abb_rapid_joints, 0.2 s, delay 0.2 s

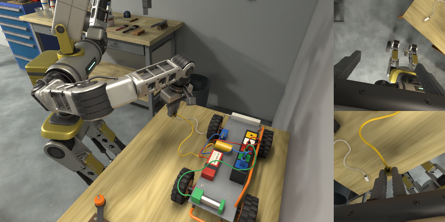R joints 115 37 -107 87 -59 89 -89, 458 -162 166, -14 14 -98, -70 -71 0, 12. L joints -9 146 46 82 147 -114 34, 321 243 440, 0 0 -100, 0 -100 0, 110. Torso joints 375. Base. Camera 488 -811 669, -6 79 -61, 100 7 0
T_ROB_R: MoveAbsJ [114.9,37.4,-107.5,87.4,-58.9,89.1,-88.7], vmax, fine, tool0;
T_ROB_R: g_MoveTo 12.1;
T_ROB_L: MoveAbsJ [-8.6,145.9,45.5,82.3,147.3,-113.6,33.7], vmax, fine, tool0;
T_ROB_L: g_MoveTo 110.0;
Set_torso [374.8];
Set_base [0.0,0.0,0.0];

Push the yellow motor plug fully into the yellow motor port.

T_ROB_R: MoveAbsJ [119.3,29.2,-110.3,76.1,-69.2,90.6,-99.9], vmax, fine, tool0;
T_ROB_R: g_MoveTo 0.1;
T_ROB_L: MoveAbsJ [-8.5,145.7,45.5,82.5,147.3,-113.4,33.8], vmax, fine, tool0;
Set_torso [375.8];
Set_base [-0.1,0.1,0.0];
